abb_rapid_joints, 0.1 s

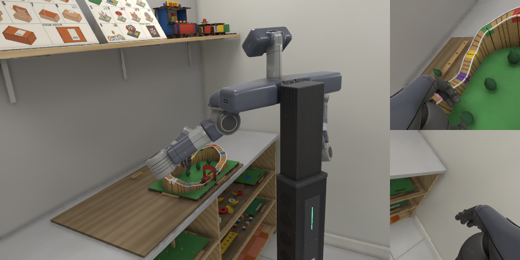R joints 88 29 -26 116 29 -104 -10, 299 -521 173, 0 0 -100, 83 -56 0, 96, tips 15 -12 123, 21 106 124, 4 106 125, -13 107 122, -28 104 102. L joints 75 63 -103 117 34 -62 52, 454 219 90, 3 -8 -100, -100 1 -3, 34, tips 15 -23 124, 23 -72 125, 6 -72 125, -10 -41 64, -22 -40 58. Torso joints 638. Base. Camera -918 854 725, 85 -44 -28, -47 -88 -8
T_ROB_R: MoveAbsJ [88.1,28.9,-26.4,115.8,28.6,-104.1,-9.9], vmax, fine, tool0;
T_ROB_R: g_MoveTo 96.0;
T_ROB_R: Set_thumb [15.0,-12.0,123.1];
T_ROB_R: Set_index [21.1,105.7,124.2];
T_ROB_R: Set_middle [4.0,106.3,125.3];
T_ROB_R: Set_ring [-12.5,106.7,121.6];
T_ROB_R: Set_little [-28.1,104.4,102.2];
T_ROB_L: MoveAbsJ [74.7,62.6,-102.9,116.6,33.7,-61.9,51.7], vmax, fine, tool0;
T_ROB_L: g_MoveTo 34.5;
T_ROB_L: Set_thumb [14.7,-22.5,123.8];
T_ROB_L: Set_index [23.4,-71.9,125.4];
T_ROB_L: Set_middle [6.1,-72.1,125.1];
T_ROB_L: Set_ring [-9.6,-41.1,63.6];
T_ROB_L: Set_little [-21.8,-39.6,57.8];
Set_torso [637.8];
Set_base [0.0,0.0,0.0];

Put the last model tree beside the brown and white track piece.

T_ROB_R: MoveAbsJ [88.0,28.9,-26.5,115.8,28.6,-104.1,-9.8], vmax, fine, tool0;
T_ROB_L: MoveAbsJ [69.5,68.9,-95.8,110.7,46.4,-60.4,42.9], vmax, fine, tool0;
T_ROB_L: g_MoveTo 39.7;
T_ROB_L: Set_thumb [14.7,-19.5,123.8];
T_ROB_L: Set_index [23.4,-74.3,124.7];
T_ROB_L: Set_middle [6.0,-74.2,125.0];
T_ROB_L: Set_ring [-9.6,-41.1,64.8];
T_ROB_L: Set_little [-21.6,-39.6,58.1];
Set_base [-0.1,0.1,0.0];
